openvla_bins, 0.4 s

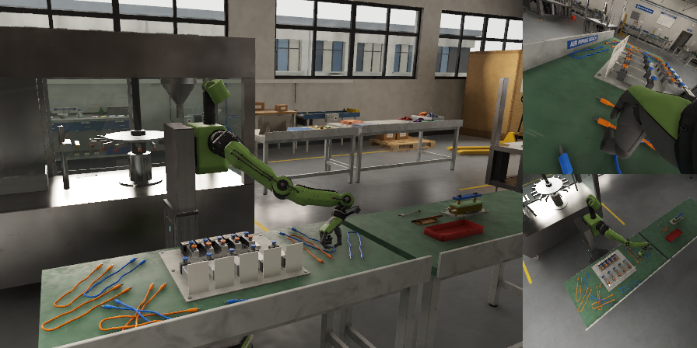R 305 324 1801, 10 100 2, -90 10 -42, 9, tips 18 30 106, 18 64 108, 6 44 74, -10 40 66. Base. Camera 1629, 1 -97 -24

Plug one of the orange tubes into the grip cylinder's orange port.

127 128 129 128 128 128 25 128 128 128 128 128 128 128 128 128 128 128 128 128 128 128
